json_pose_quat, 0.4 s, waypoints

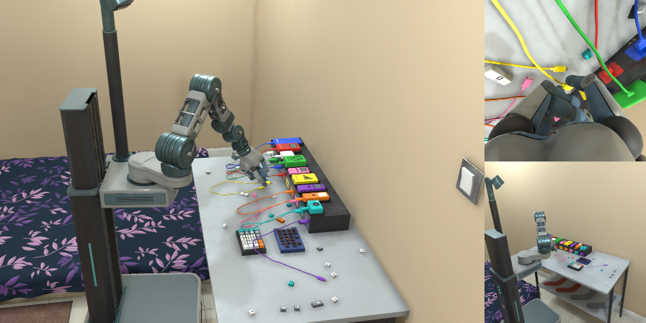R 537 162 45, 51 -2 -86, 86 -3 52, 0, tips 0 21 128, 14 0 160, 0 -19 95, -15 0 160. Base. Camera 322 -1707 1115, 6 89 -46, 100 -6 2
{"arm": {"position": [0.537, 0.162, 0.045], "rotation": [0.194, 0.692, 0.670, 0.184], "gripper": 0.000, "thumb": [0.000, 0.021, 0.128], "index": [0.014, 0.000, 0.160], "middle": [0.000, -0.019, 0.095], "ring": [-0.015, 0.000, 0.160]}, "base": [0.000, 0.000, 0.000]}

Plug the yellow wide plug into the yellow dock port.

{"arm": {"position": [0.564, 0.156, 0.051], "rotation": [0.174, 0.633, 0.728, 0.199], "thumb": [0.000, 0.027, 0.122], "index": [-0.004, 0.000, 0.151], "middle": [0.000, -0.023, 0.098], "ring": [0.004, 0.000, 0.151]}, "base": [0.000, 0.000, 0.001]}
